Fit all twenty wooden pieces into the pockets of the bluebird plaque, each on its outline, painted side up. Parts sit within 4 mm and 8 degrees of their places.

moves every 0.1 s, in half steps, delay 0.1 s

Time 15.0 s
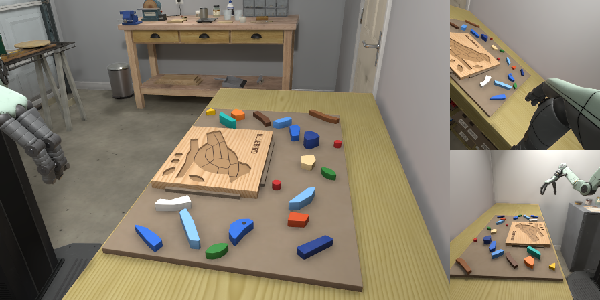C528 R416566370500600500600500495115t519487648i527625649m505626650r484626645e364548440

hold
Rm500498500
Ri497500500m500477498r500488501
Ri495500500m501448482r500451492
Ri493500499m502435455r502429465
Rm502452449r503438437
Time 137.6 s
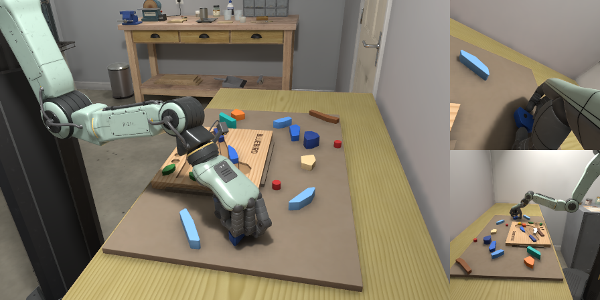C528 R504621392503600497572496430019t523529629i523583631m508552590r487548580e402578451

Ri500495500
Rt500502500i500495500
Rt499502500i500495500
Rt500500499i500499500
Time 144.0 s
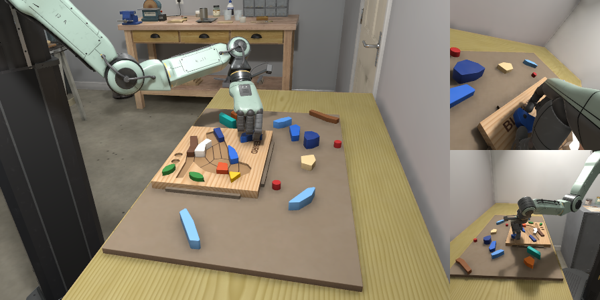C528 R516615489500600497513497401022t523527629i523584631m508553579r487550570e428564488

R499472498500494500500m500500507
R499476498500488500500m500501505r500500504
R500486500500480500500r500500502
R501496502500472500500r500500502
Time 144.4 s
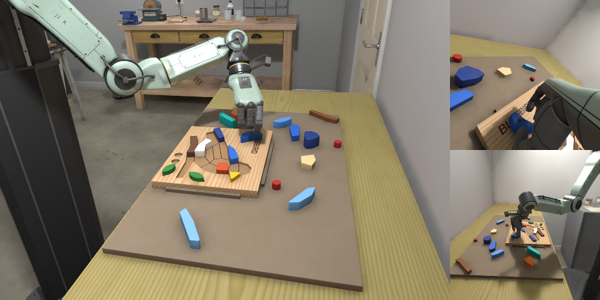C528 R516609489501600498520498402022t522528629i522585631m508552588r487548578e426565487

R498502501500468500500
R500500500500464500500
R500500500500464500500
R500500500500464500500
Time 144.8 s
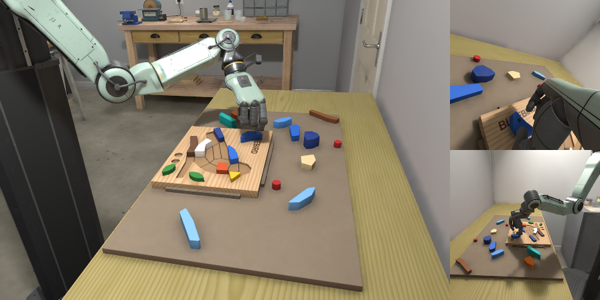C528 R516609490501600498544498410022t522528629i522585631m508553589r487549580e420570484

R500500500499462498500
R500500500499462498500
R497500499500464500500
R500500500500464500500
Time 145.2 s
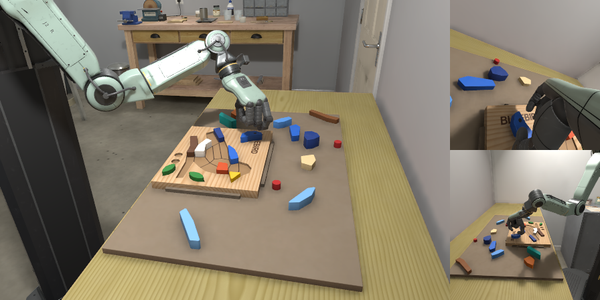C528 R517609490502600498568497427022t522528629i522585631m508553589r487549580e413574480

R500500500500464500500
R500500500502464499500
R500500500501464497500
R499500498499464498500
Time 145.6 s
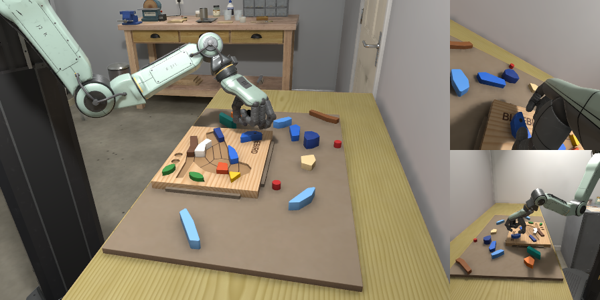C528 R517609490502600498586497449022t522528629i522585631m508553589r487549580e408576477

R500500500500464500500
R500502500502464499500
R500500500502464499500
R500500500500464500500
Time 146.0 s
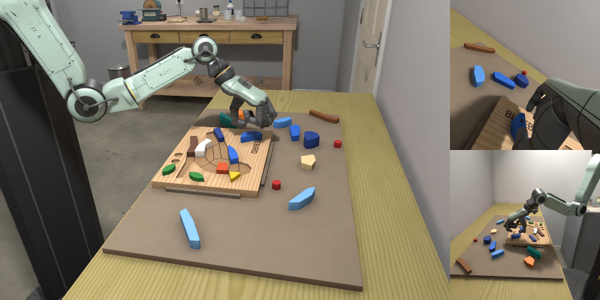C528 R517609490503600499597497475022t522528629i522585631m508553589r487549580e405578473

R500500500500462500500
R500500500502462499500
R500500500502464499500
R502500499500464500500
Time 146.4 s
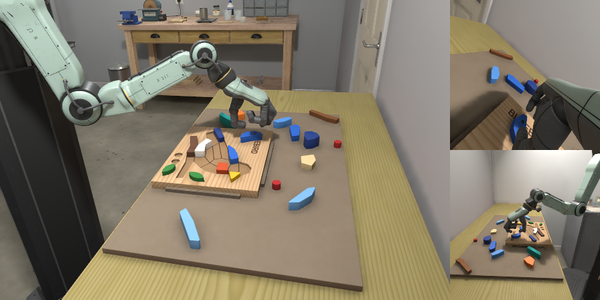C528 R517609490503600500600497504022t522528629i522585631m508553589r487549580e404578470

R501500497500464500500
R500500500500464500500
R500500500500464500500
R500498500502464499500
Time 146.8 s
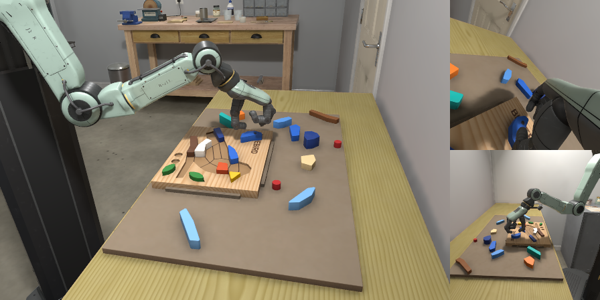C528 R517609490503600500595497532022t522528629i522585631m508553589r487549580e406577468

R500500500502464499500
R502500499500464500500
R500500500501462502500
R500500500501462502500
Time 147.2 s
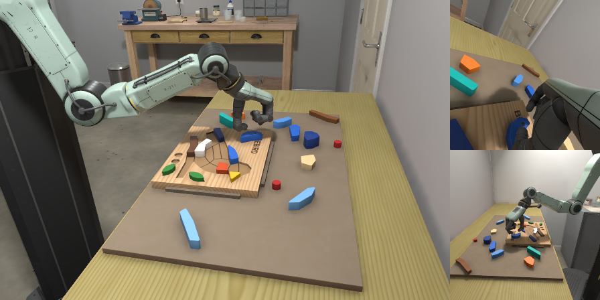C528 R517609490503600502582497557022t522528629i522585631m508553589r487549580e411575466

R502500499500464500500
R502498499500464500500
R500498500500464500500
R500500500502464499500
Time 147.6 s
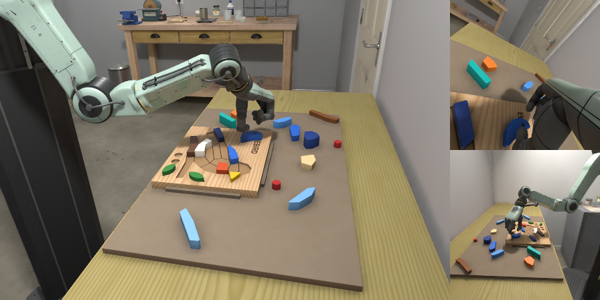C528 R517609490502600502562497578022t522528629i522585631m508553589r487549580e418572464

R500500500501464502500
R502498499501464502500
R502500499500464500500
R500500500500464500500
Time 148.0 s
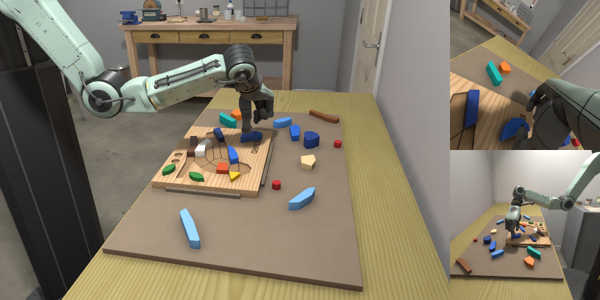C528 R517609490502600503538496592022t522528629i522585631m508553589r487549580e426568463

R500500500501464502500
R500498500501464502500
R500500500500466500500
R500500500500468500500
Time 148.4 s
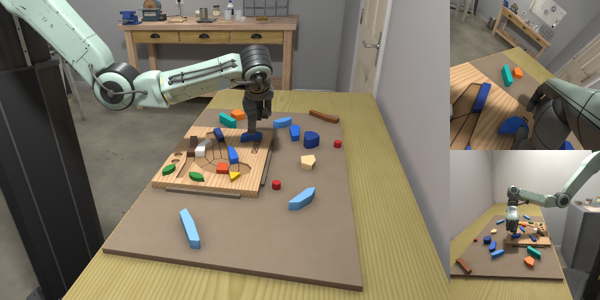C528 R517609490500600504511496599022t522528629i522585631m508553589r487549580e435562462

R500498500500478500500
hold
R500500500
hold
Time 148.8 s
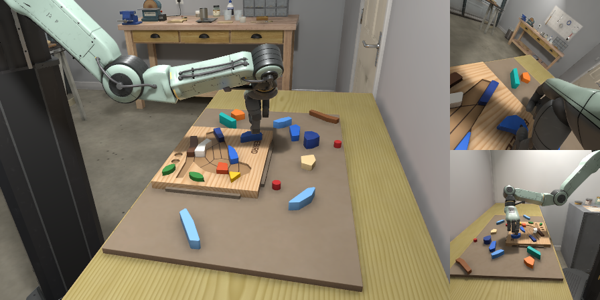C528 R517609490500600504498496600022t522528629i522585631m508553589r487549580e438560462

hold
R500500500500494500500
R500500500500486500500
R500500500500486500500
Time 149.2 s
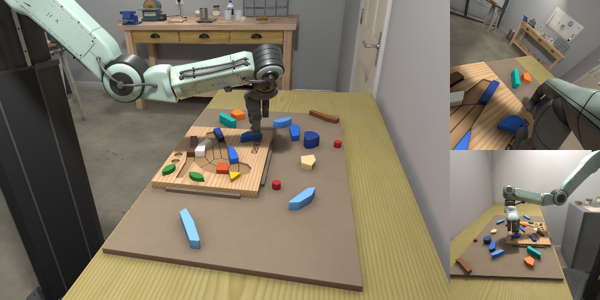C528 R517609490500600504493496600022t522528629i522585631m508553589r487549580e439559462

R500500500500490500500
R500500500500494500500
hold
hold
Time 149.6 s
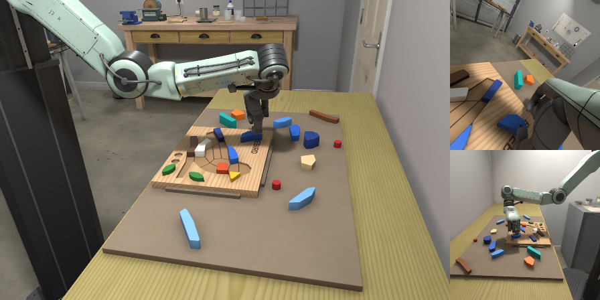C528 R517609490500600504487496599022t522528629i522585631m508553589r487549580e441557463

R498506501500498500500
R498514501
R498520501
R498522501
R498518501
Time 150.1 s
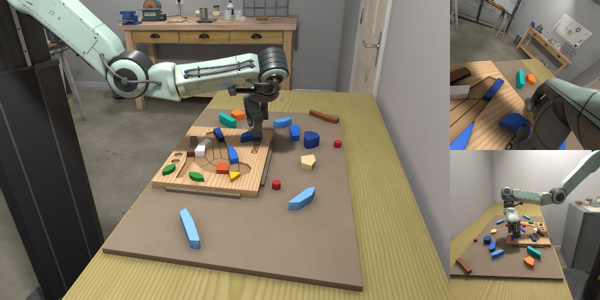C528 R517612490500600504487496599022t522528629i522585631m508553589r487549580e441558463

R500510500
hold
hold
hold
